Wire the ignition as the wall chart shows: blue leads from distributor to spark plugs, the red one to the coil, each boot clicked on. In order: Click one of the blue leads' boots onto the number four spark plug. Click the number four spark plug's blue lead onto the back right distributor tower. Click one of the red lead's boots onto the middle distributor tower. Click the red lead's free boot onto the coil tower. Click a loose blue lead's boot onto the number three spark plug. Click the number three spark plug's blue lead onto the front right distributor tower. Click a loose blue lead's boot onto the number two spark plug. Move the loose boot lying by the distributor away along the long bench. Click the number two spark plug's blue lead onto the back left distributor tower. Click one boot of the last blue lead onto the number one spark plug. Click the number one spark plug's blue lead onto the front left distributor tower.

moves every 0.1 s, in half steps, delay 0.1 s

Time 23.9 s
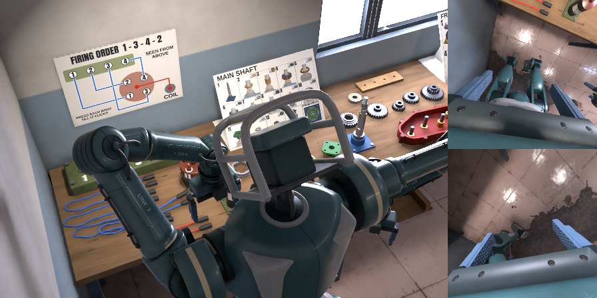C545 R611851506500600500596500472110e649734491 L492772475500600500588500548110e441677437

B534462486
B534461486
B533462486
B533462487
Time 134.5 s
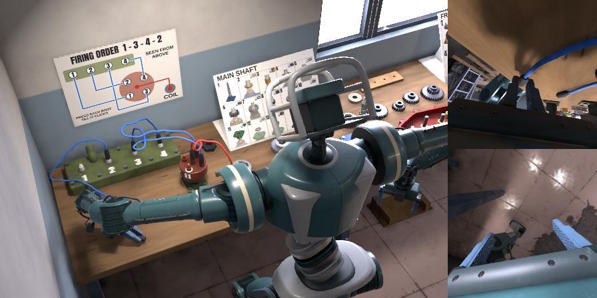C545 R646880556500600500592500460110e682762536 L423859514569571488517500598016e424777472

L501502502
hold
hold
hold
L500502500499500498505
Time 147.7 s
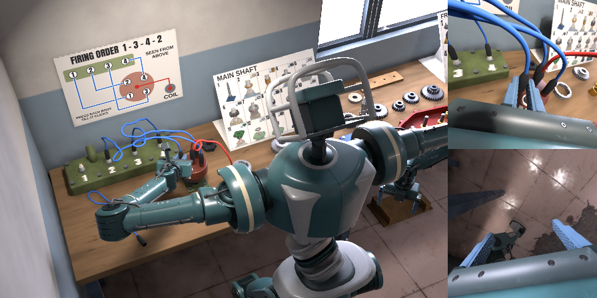C545 R646880556500600500592500460110e682762536 L457824575513543589599499486016e424769463

L504502537
L503504527
L503510514
L502514506
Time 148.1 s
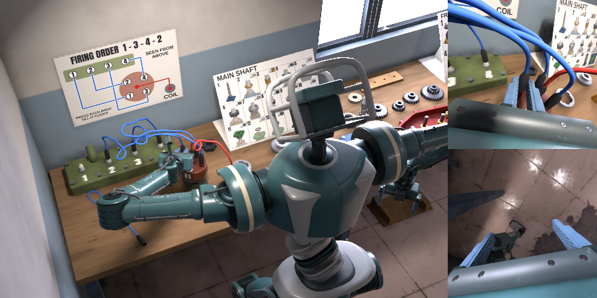C545 R646880556500600500592500460110e682762536 L458825581513543589599499486016e423770469

L501514502
L500514500
L500510500
L500506500
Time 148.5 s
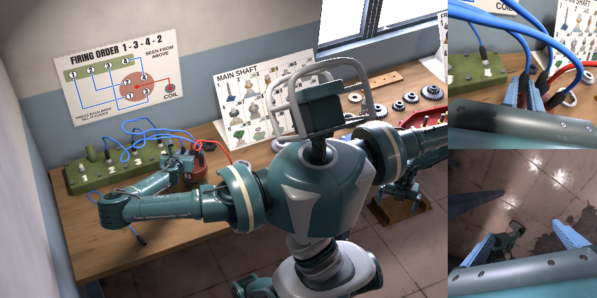C545 R646880556500600500592500460110e682762536 L458827582513542590599499486016e423771470

hold
hold
hold
hold
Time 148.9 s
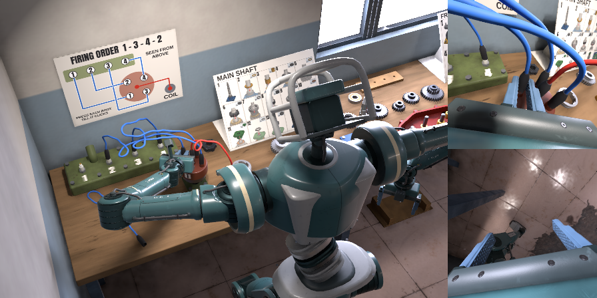C545 R646880556500600500592500460110e682762536 L458828582513542590599499486016e423772470

hold
L502512499
L501522497
L501526497
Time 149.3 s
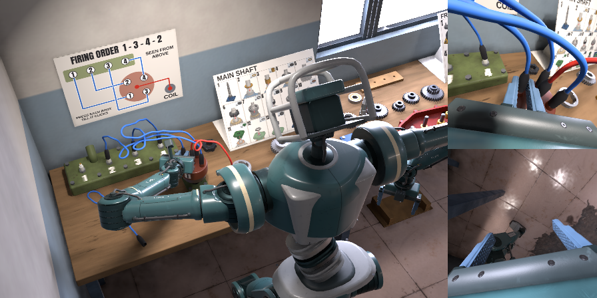C545 R646880555500600500592500460110e682762536 L458828582513542590599499486016e423772471

L501530497
L501530497
L501524497
hold
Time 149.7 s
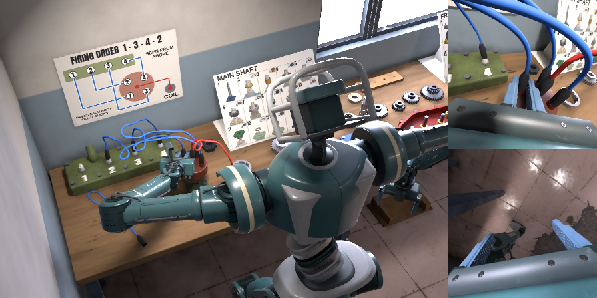C545 R646880555500600500592500460110e682762536 L458830582513540591599500486016e424774470

L501522497
L502514499
L502504499
L502498499
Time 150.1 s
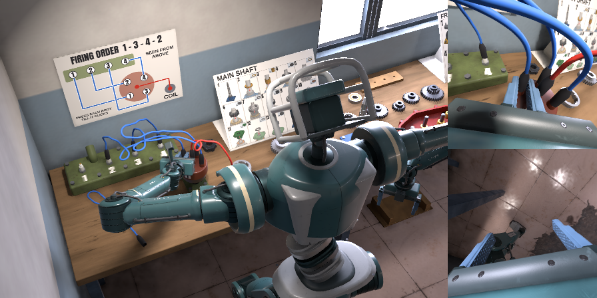C545 R646880555500600500592500460110e682762536 L458830582513542590599499486016e423774470

L502494499
hold
L502492499
hold
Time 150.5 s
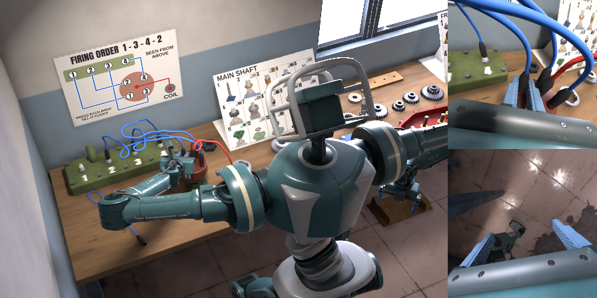C545 R646880556500600500592500460110e682762536 L458830582513543589599499486016e423773471

hold
L502496499
L501498497502500499515
L500498494500500500504
L495498487500500500504
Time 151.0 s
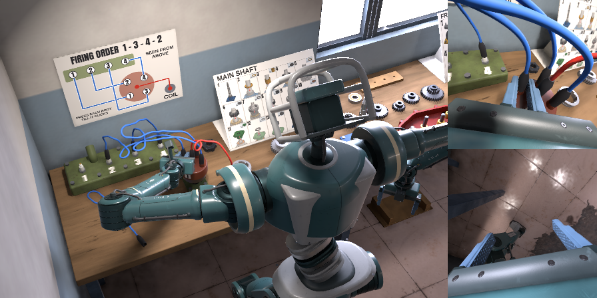C545 R646880555500600500592500460110e682762536 L458830581513543589599499486026e423773470

L497494465
L490490440
L487488418
L484490410498498501500
